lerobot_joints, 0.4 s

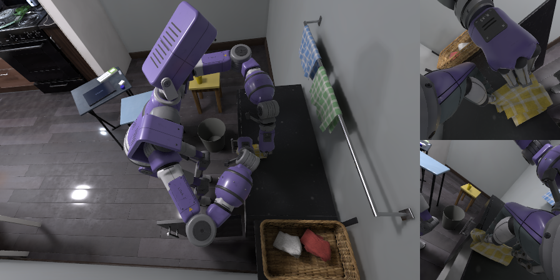R joints 77 61 -64 126 96 -52 -39, 365 -78 888, 0 18 -98, 1 98 18, 0, tips 14 36 125, 17 50 125, 3 50 126, -13 47 122. L joints 116 18 -100 93 96 -52 -18, 457 -80 888, -1 14 -99, 1 99 14, 0, tips 15 -38 124, 19 -52 126, 5 -52 126, -12 -47 122. Torso joints 404. Base. Camera 349 -537 1750, -14 52 -84, 99 3 -15
{"right_j1.pos": 77.4, "right_j2.pos": 60.7, "right_j3.pos": -64.1, "right_j4.pos": 125.6, "right_j5.pos": 95.7, "right_j6.pos": -52.2, "right_j7.pos": -38.6, "right_grip.pos": 0, "right_thumb_x.pos": 13.5, "right_thumb_y.pos": 36.3, "right_thumb_z.pos": 125.3, "right_index_x.pos": 17.0, "right_index_y.pos": 49.6, "right_index_z.pos": 125.1, "right_middle_x.pos": 3.0, "right_middle_y.pos": 50.4, "right_middle_z.pos": 125.9, "right_ring_x.pos": -12.6, "right_ring_y.pos": 47.4, "right_ring_z.pos": 122.1, "left_j1.pos": 116.1, "left_j2.pos": 18.1, "left_j3.pos": -99.9, "left_j4.pos": 93.4, "left_j5.pos": 96.5, "left_j6.pos": -52.1, "left_j7.pos": -18.4, "left_grip.pos": 0, "left_thumb_x.pos": 14.9, "left_thumb_y.pos": -37.7, "left_thumb_z.pos": 124.3, "left_index_x.pos": 18.6, "left_index_y.pos": -51.8, "left_index_z.pos": 125.8, "left_middle_x.pos": 4.6, "left_middle_y.pos": -51.7, "left_middle_z.pos": 125.6, "left_ring_x.pos": -12.4, "left_ring_y.pos": -47.1, "left_ring_z.pos": 121.9, "t1.pos": 404.4, "forward.pos": 0.0, "left.pos": 0.0, "turn_left.pos": 0.0}

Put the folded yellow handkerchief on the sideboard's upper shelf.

{"right_j1.pos": 72.3, "right_j2.pos": 64.8, "right_j3.pos": -63.0, "right_j4.pos": 122.9, "right_j5.pos": 101.7, "right_j6.pos": -49.1, "right_j7.pos": -50.0, "right_grip.pos": 0, "right_thumb_x.pos": 17.3, "right_thumb_y.pos": 63.0, "right_thumb_z.pos": 114.4, "right_index_x.pos": 19.3, "right_index_y.pos": 36.0, "right_index_z.pos": 119.7, "right_middle_x.pos": 4.7, "right_middle_y.pos": 42.8, "right_middle_z.pos": 122.1, "right_ring_x.pos": -12.4, "right_ring_y.pos": 47.6, "right_ring_z.pos": 121.8, "left_j1.pos": 115.3, "left_j2.pos": 11.6, "left_j3.pos": -102.0, "left_j4.pos": 87.8, "left_j5.pos": 95.3, "left_j6.pos": -52.4, "left_j7.pos": -16.9, "left_grip.pos": 0, "left_thumb_x.pos": 17.7, "left_thumb_y.pos": -60.2, "left_thumb_z.pos": 115.3, "left_index_x.pos": 19.5, "left_index_y.pos": -37.7, "left_index_z.pos": 120.1, "left_middle_x.pos": 4.6, "left_middle_y.pos": -45.1, "left_middle_z.pos": 122.0, "left_ring_x.pos": -12.4, "left_ring_y.pos": -47.4, "left_ring_z.pos": 121.9, "t1.pos": 403.7, "forward.pos": 0.1, "left.pos": 0.0, "turn_left.pos": 0.0}
